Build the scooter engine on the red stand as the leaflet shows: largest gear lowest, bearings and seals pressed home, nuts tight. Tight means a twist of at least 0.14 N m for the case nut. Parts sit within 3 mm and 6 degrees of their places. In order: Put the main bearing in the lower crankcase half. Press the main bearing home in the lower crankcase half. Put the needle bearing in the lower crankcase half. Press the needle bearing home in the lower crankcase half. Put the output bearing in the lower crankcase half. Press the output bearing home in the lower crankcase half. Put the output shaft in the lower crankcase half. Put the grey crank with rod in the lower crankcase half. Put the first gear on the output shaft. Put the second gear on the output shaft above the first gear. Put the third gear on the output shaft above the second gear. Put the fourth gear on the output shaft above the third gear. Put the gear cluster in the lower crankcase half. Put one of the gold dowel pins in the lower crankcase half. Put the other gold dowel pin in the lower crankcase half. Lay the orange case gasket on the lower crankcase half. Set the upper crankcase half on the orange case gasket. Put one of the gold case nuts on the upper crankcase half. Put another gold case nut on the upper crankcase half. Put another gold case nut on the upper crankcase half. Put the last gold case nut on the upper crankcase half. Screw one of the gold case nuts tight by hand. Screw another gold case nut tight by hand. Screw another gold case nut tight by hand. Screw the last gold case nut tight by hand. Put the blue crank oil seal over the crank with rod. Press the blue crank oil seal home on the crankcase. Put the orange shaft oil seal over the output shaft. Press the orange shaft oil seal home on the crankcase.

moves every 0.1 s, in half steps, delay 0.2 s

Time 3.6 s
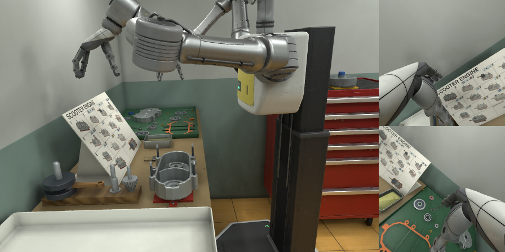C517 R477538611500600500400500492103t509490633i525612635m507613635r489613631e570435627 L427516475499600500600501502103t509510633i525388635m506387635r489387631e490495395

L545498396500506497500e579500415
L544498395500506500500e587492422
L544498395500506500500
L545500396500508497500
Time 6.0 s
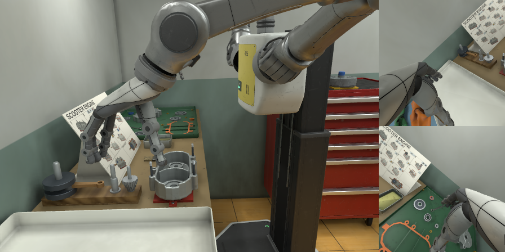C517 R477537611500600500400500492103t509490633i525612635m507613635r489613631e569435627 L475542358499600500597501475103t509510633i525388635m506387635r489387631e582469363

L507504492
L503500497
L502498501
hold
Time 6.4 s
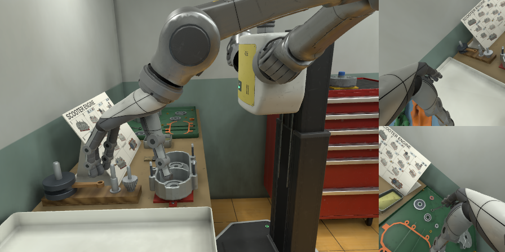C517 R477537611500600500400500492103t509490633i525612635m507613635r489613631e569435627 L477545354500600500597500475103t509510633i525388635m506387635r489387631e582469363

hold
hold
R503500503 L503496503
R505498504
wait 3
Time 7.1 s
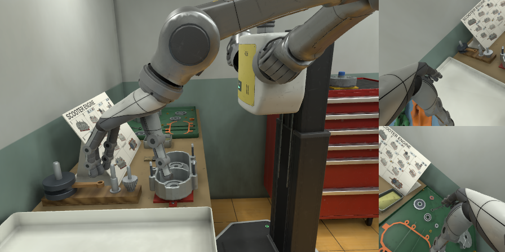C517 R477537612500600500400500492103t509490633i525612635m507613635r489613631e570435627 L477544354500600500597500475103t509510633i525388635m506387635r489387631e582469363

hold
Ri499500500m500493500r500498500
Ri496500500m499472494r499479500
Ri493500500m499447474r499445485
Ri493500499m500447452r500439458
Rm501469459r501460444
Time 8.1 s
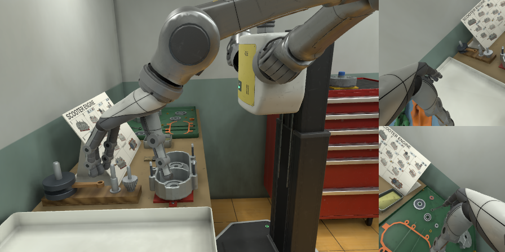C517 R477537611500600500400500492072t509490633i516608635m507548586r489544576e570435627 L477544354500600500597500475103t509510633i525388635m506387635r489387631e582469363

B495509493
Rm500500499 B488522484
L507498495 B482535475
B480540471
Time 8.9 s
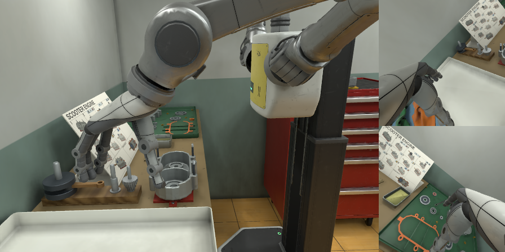C517 R498536602500600501400500501072t509490633i516609635m507547580r489543572e591435611 L474545346500600501594500466103t509510633i525388635m506387635r489387631e579469347

hold
R502500501
hold
hold
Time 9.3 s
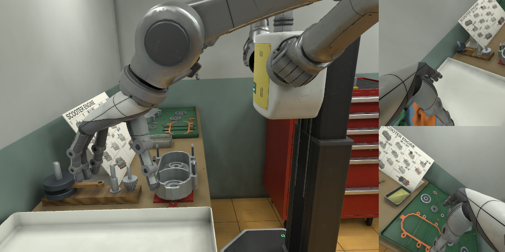C517 R497538605500600500400500502072t509490633i516609635m507547580r489543572e591435611 L472544349500600500594500465103t509510633i525388635m506387635r489387631e579469347

hold
hold
hold
hold
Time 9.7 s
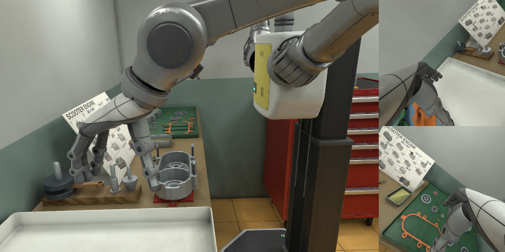C517 R498537603500600500400500501072t509490633i516609635m507547580r489543572e592435610 L473544347500600500594500465103t509510633i525388635m506387635r489387631e579469347

hold
hold
Re501506508
Re504512514
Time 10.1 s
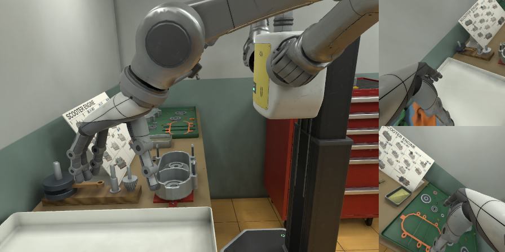C517 R498537604500600500400500501072t509490633i516609635m507547580r489543572e592435610 L473544348500600500594500465103t509510633i525388635m506387635r489387631e579469347

hold
hold
hold
hold
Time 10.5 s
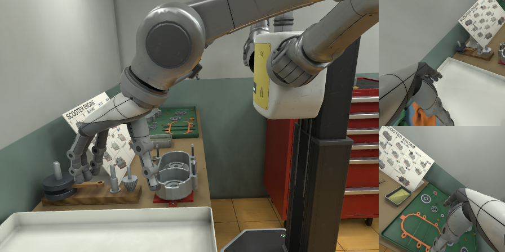C517 R498537604500600500400500501072t509490633i516609635m507547580r489543572e592436612 L473544348500600500594500465103t509510633i525388635m506387635r489387631e579469347

R503504500e499506504 L502502501
R502516501e499518504 L502514501e498518499
R502532501e499534502 L502532501e498534499
R502546501e494542500 L502546501e498544499
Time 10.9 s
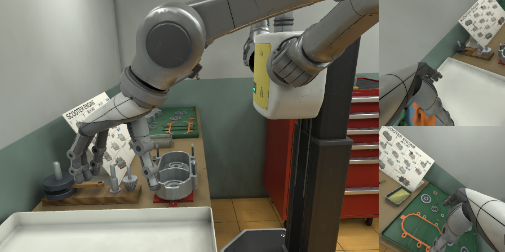C517 R498538603500600500400500501072t509490633i516609635m507547580r489543572e592438613 L473545347500600500594500465103t509510633i525388635m506387635r489387631e579470347

R502552501e492544501 L503550500e498546499
R502550501e493544502 L503548500e498546499
R504544501e497544500 L504544501e498546499
R504540501e500542500 L503538503e498544499
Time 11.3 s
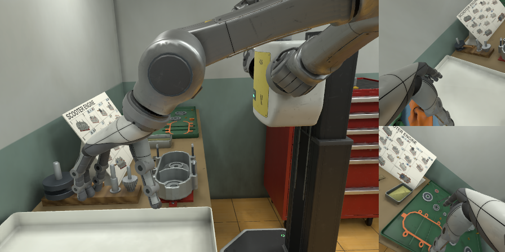C517 R498548604500600500400500501072t509490633i516609635m507547580r489543572e591447613 L473555347500600500594500465103t509510633i525388635m506387635r489387631e578480346

R503534503e504540498 L502532501e500540500
R502522501e508536497 L502520501e502534501
R502506501
hold
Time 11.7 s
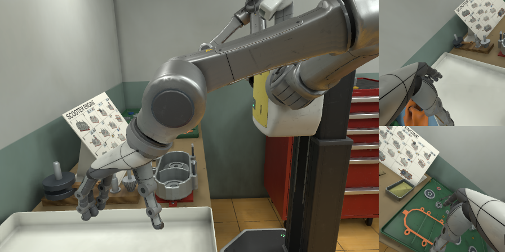C517 R498556604500600500400500501072t509490633i516609635m507547580r489543572e592456613 L473563348500600500594500465103t509510633i525388635m506387635r489387631e579488347

hold
hold
hold
R500500500
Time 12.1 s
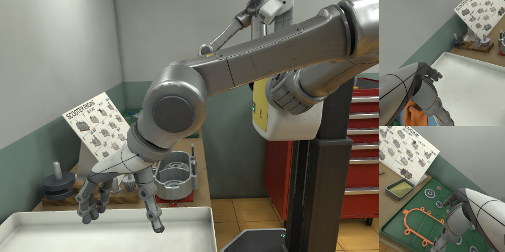C517 R498556604500600500400500501072t509490633i516609635m507547580r489543572e593456613 L473563348500600500594500465103t509510633i525388635m506387635r489387631e579488347

R491494498499498504500
R476486497496496510500
R457476494496494517500e495518524
R439468494495492524500e489524531
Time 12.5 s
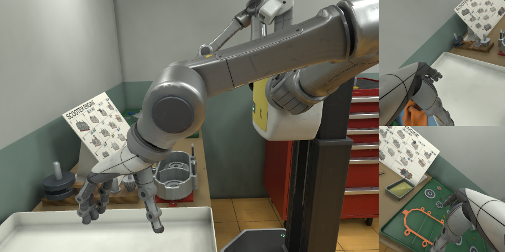C517 R496556603498600500400498501072t509490633i516609635m507547580r489543572e593458614 L473564347500600500594500465103t509510633i525388635m506387635r489387631e579488347

R423456497495492533500e487534539
R411446505496494539500e486546549
R405438515499496541500e482556554
R401438531500502540500e479566558
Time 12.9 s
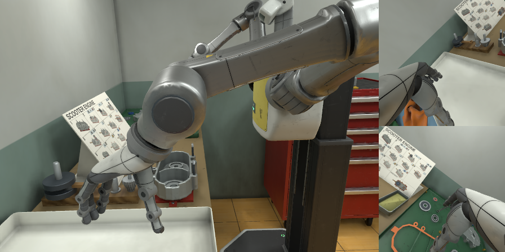C517 R481548602480598496402480496072t509490633i516609635m507547580r489543572e590464622 L473564348500600500594500465103t509510633i525388635m506387635r489387631e579488347

R402440545503510540500e474574560
R409454562506518532500e466580560
R419470572506522524500e460586558
R429496576506522511500e454590553
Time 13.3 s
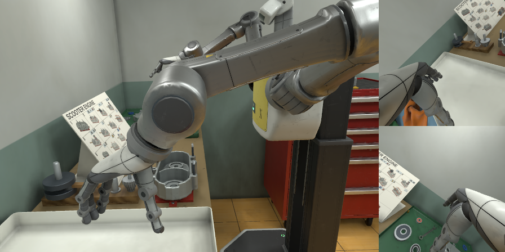C517 R460535609455589497411455498072t509490633i516609635m507547580r489543572e585477633 L473564348500600500594500465103t509510633i525388635m506387635r489387631e579488347

R441522571507522498500e449592546
R454548558507518485500
R469566539505510476500
R481582515502502467500
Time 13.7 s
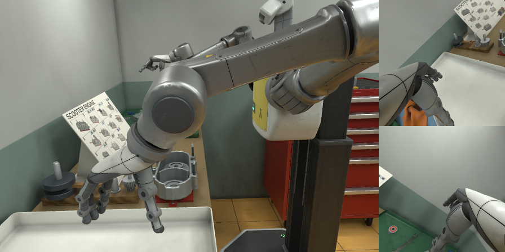C517 R446535623451587507414450508072t509490633i516609635m507547580r489543572e578491640 L473564348500600500594500465103t509510633i525388635m506387635r489387631e579488347

R491588492500492463500
R498586472499484462500
R504576459497478463500e448564505
R509564453495476466500e453556502
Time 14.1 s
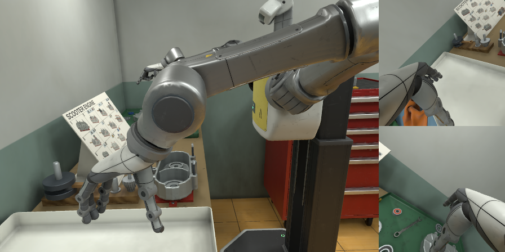C517 R442551627471595508405470508072t509490633i516609635m507547580r489543572e567507645 L473563348500600500594500465103t509510633i525388635m506387635r489387631e579488347

R512552452495474472500e459546499
R513536458496478480500e470534498
R511524469496484486500
R507510482497490492500
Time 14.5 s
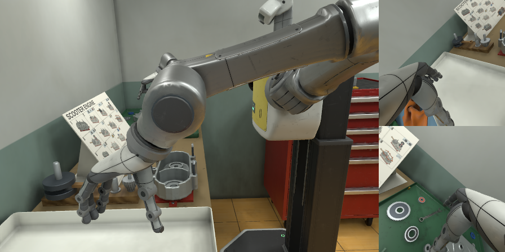C517 R444567617495600502401495490072t509490633i516609635m507547580r489543572e556519646 L473563348500600500594500465103t509510633i525388635m506387635r489387631e579488347

hold
hold
R502502501
R500518500
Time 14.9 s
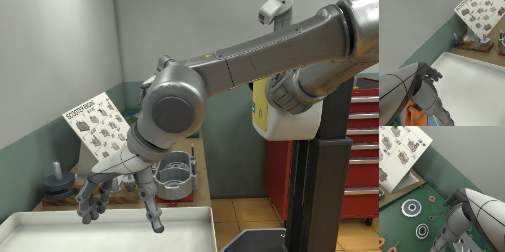C517 R446569613500600500401500484072t509490633i516609635m507547580r489543572e555521646 L473564348500600500594500465103t509510633i525388635m506387635r489387631e579488347

R501536498
R503556500
R502570501
R502572501
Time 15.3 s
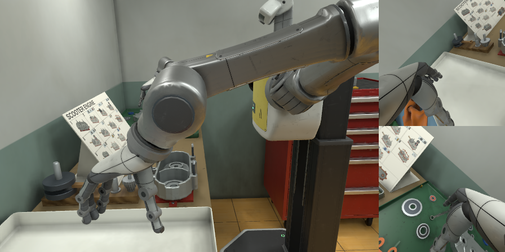C517 R445574613500600500401500484072t509490633i516609635m507547580r489543572e554524646 L473564348500600500594500465103t509510633i525388635m506387635r489387631e579488347

R503566500t501504501i500499500
R503552500t501507501i500496500
R501536498t502509501i500494500
R502526501t502510500i500494499
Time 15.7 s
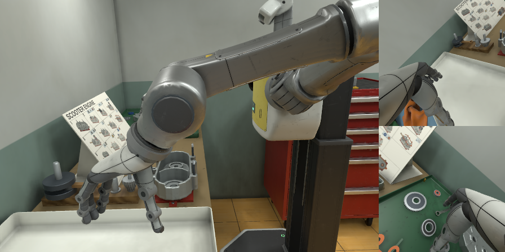C517 R445588613500600500401500484070t509491633i516608636m507547580r489543572e554529646 L473564348500600500594500465103t509510633i525388635m506387635r489387631e579488347

R502520501t502509500i500498498
R501516498t502509500i500498498
R501512498t501503500i500497499
R503508500t501503500i500496500
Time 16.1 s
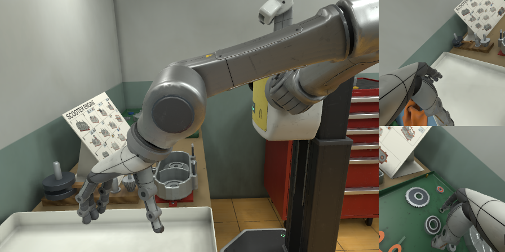C517 R445595613500600500401500484052t511504634i516597636m507547580r489543572e554533646 L473564348500600500594500465103t509510633i525388635m506387635r489387631e579488347

Rt501502500i500496500
Rt500505500i500494500r500500499
Rt501523498i501477498m500500497r500500497
Rt500500499i500499500m500501500r499500500
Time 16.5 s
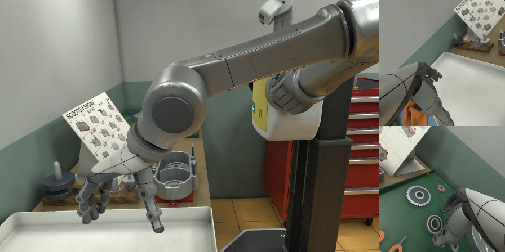C517 R445597613500600500401500484045t512509634i516594636m507547580r489543572e554535646 L473564348500600500594500465103t509510633i525388635m506387635r489387631e579488347

Rt499494500m500500501r500500501
Ri499511500
hold
hold
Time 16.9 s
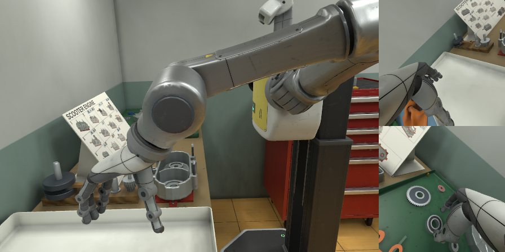C517 R445597613500600500401500484039t512513634i516589636m507547580r489543571e554535646 L473564348500600500594500465103t509510633i525388635m506387635r489387631e579488347

Rt500499500i500501500
hold
R500498500
hold
R501498498
hold
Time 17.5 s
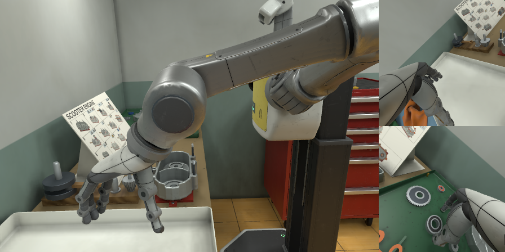C517 R445596613500600500401500484043t512510634i516592635m507547580r489543571e553535645 L473564348500600500594500465103t509510633i525388635m506387635r489387631e579488347

R503498500
hold
R502502501
R502508501
R503512500
R504510501
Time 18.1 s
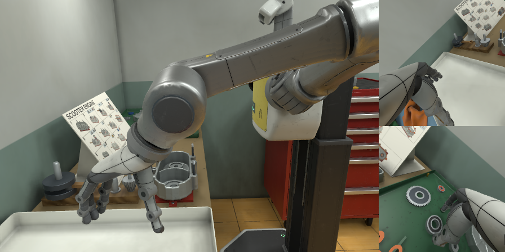C517 R445597613500600500401500484043t512510634i516592635m507547580r489543571e553535645 L473564348500600500594500465103t509510633i525388635m506387635r489387631e579488347

R504510501
R502510501
R502510501
R503510500
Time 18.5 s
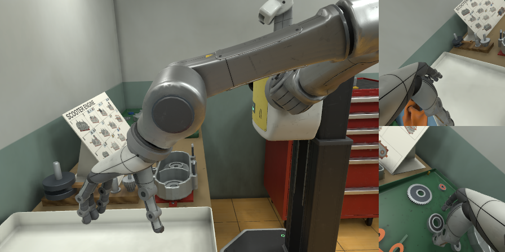C517 R445600613500600500401500484043t512510634i516592635m507547580r489543571e554537645 L473564348500600500594500465103t509510633i525388635m506387635r489387631e579488347

R503510500500500503500
R503510500
R502510501
R502510501
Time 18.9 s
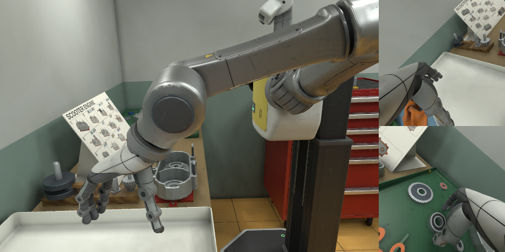C517 R445602613499600500401499484043t512510634i516592635m507547580r489543571e554538645 L473564348500600500594500465103t509510633i525388635m506387635r489387631e579488347

R502510501
R503510500
R501508498
R500506500
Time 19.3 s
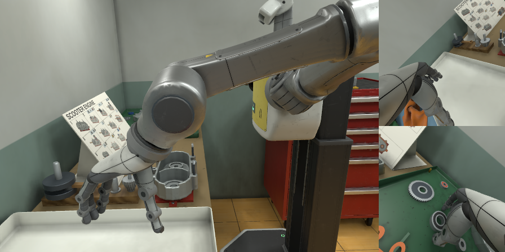C517 R446605613499600500401499484043t512510634i516592635m507547580r489543571e554540645 L473564348500600500594500465103t509510633i525388635m506387635r489387631e579488347

R500504500
R503504500
R503504500
R503508500
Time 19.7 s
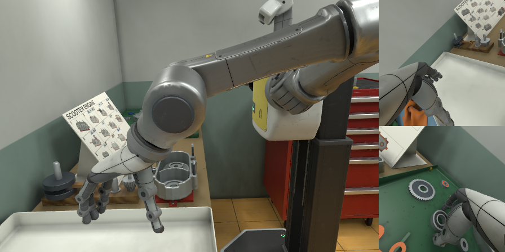C517 R445606613499600500401499484043t512510634i516592635m507547580r489543571e554541645 L473564348500600500594500465103t509510633i525388635m506387635r489387631e579488347

R502498501
R503498500
hold
hold
hold
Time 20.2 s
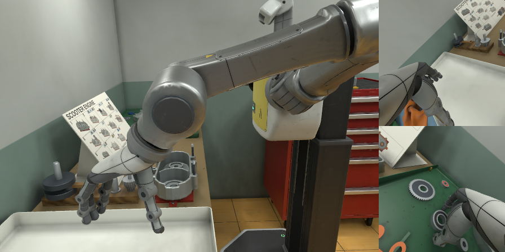C517 R445606613499600500401500484043t512510634i516592635m507547580r489543571e554541645 L473564348500600500594500465103t509510633i525388635m506387635r489387631e579488347

hold
R502496501498500499500
R502492501t500499500i500498500
Rt500502500i500494500
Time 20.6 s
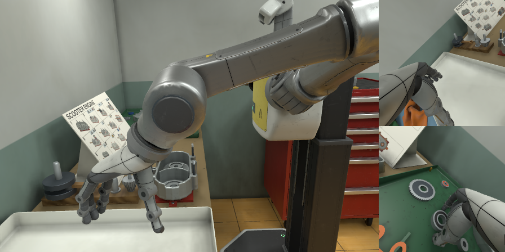C517 R446606613499600500401499484043t512510634i516592635m507547580r489543571e554541645 L473564348500600500594500465103t509510633i525388635m506387635r489387631e579488347

hold
Ri500495500
Rt500502500i500495500
Ri500495500
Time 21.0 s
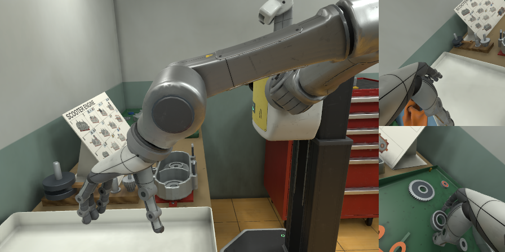C517 R446605613500600500401500484038t512511634i516586635m507547580r489543571e554540645 L473564348500600500594500465103t509510633i525388635m506387635r489387631e579488347

Rt500502500i501500500
Rt500502500i500502500
Rt501503500
hold
Rt501503500
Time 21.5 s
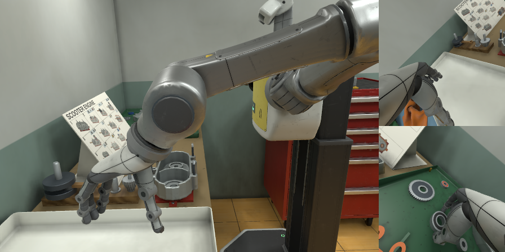C517 R446605613500600500401500484035t513514634i516584635m507547580r489543571e554540645 L473564348500600500594500465103t509510633i525388635m506387635r489387631e579488347

Rt501504500
hold
Rt500501500i500497500
R500496500t500509499i501488499m500500498r500500498
Rt501520496i502478496m500500496r500500497
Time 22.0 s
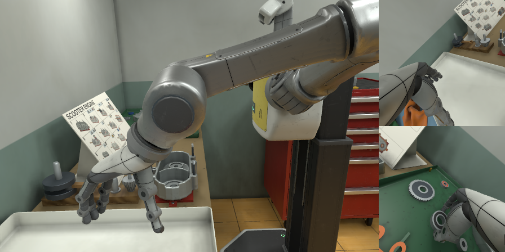C517 R446605613500600500401500484031t513518634i516584635m507547580r489543571e554540645 L473564348500600500594500465103t509510633i525388635m506387635r489387631e579488347

Rt502528493i503473493r500500497
R503498500t502527493m500500497r500500497
Rt502529493i503471492m500500497r500500497
R503496500t502529493m500500497r500500497
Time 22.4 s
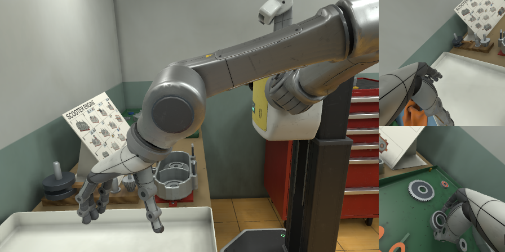C517 R445605613500600500401500484028t514520634i516581635m507547576r489544568e554540645 L473564348500600500594500465103t509510633i525388635m506387635r489387631e579488347

R504484493500498500500t502529493i504471492m500500497r500501497
R506470484501494498500t502529493m500500497r500501497
R511458460500488500500t502529493m500500497r500501497
R517454432500480500500t502529492m500500497
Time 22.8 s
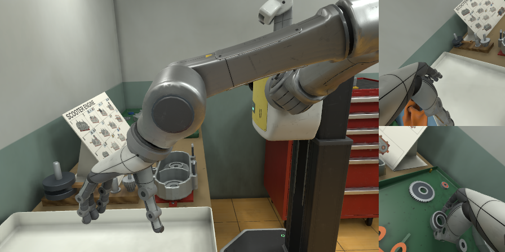C517 R446602612500600500402500482028t513520634i515581635m507547572r489544563e553538645 L473563348500600500594500465103t509510633i525388635m506387635r489387631e579488347

R522450411500474500500t502529492m500501497r500501498
R524446402500470500500t502529493
R526446400500470500500t502529493m500501499r500502499
R526446400498468499500t502529493
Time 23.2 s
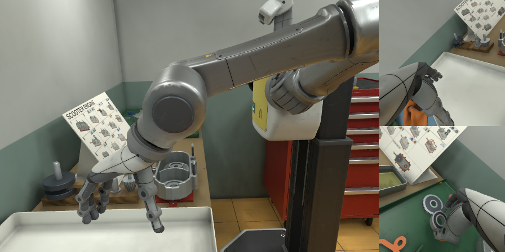C517 R449594597500600500405500468028t514520634i515581635m507548568r489545561e552535645 L473563348500600500594500465103t509510633i525388635m506387635r489387631e579488347

R526446398498468499500t501529492
R524446399498468499500t501529492
R524446396498468499500t501529492
R522450395498466499500t501529493
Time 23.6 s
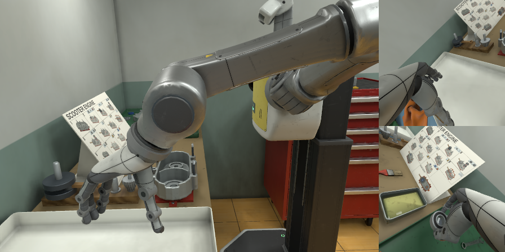C517 R455582574500600501416500445028t514520634i515581635m507548568r489547560e544534643 L473564348500600500594500465103t509510633i525388635m506387635r489387631e579488347

R520456395497466500500t501529493
R517462393497466500500t501529493
R514470390500468500500t501529492
R509476386500470500500t501529492
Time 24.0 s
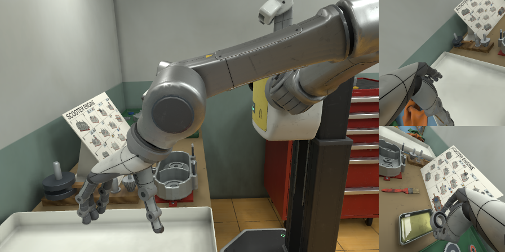C517 R458573551500600500432500427028t514520634i515581635m507548568r489547560e531536637 L473564348500600500594500465103t509510633i525388635m506387635r489387631e579488347

R505484385498472499500t501529492
R502490385498472499500t501529493
R502494388499468502500t501529493
R504496389499464502500t501529493
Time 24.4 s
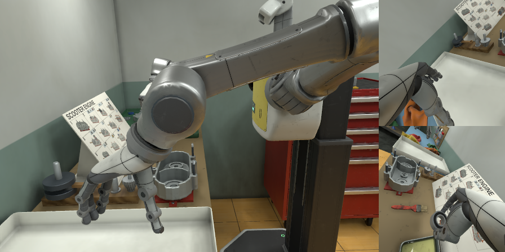C517 R459570530501600501447501415028t514520634i515581635m507548568r489547560e517539628 L473564347500600500594500465103t509510633i525388635m506387635r489387631e579488347

R509498389497464500500t501529492
R516498390497464500500t501529492e436506415
R524498391499464502500t501529492e440498411
R529496390499466502500t500529493
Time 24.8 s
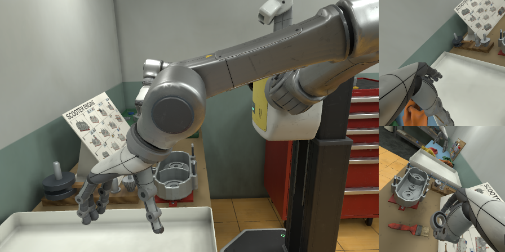C517 R460569506501600500470501405028t514520634i515581635m507548568r489547560e500542610 L473564347500600500594500465103t509510633i525388635m506387635r489387631e579488347

R534496391499468502500t500529493
R538498392497470500500t500529493
R542498394498470499500t500529492
R544496395497472500500t500529492
